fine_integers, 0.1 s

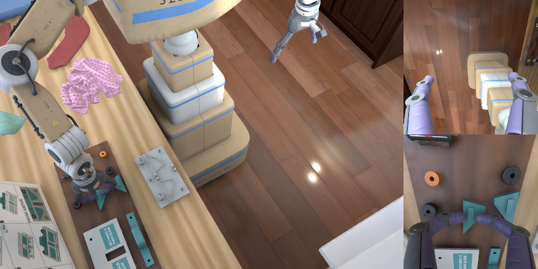R 387 -485 741, 0 1 -100, 6 100 1, 16, tips 0 -17 130, 0 16 131. L 357 200 972, 0 0 -100, 0 -100 0, 126, tips 0 75 146, 0 -74 147. Base. Camera 885 -406 1778, -44 24 -86, 50 87 -1
38662,-48500,74114,-879,-31402,-153,1626,0,-1714,13048,0,1572,13076,35681,19959,97167,-31411,-9,36,12610,0,7456,14602,0,-7401,14657,0,0,0

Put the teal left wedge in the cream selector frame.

38674,-48546,73431,-879,-31422,-137,1634,0,-1699,13044,0,1648,13048,35670,19946,97172,-31425,-9,39,12610,0,7456,14602,0,-7401,14657,-5,-11,1
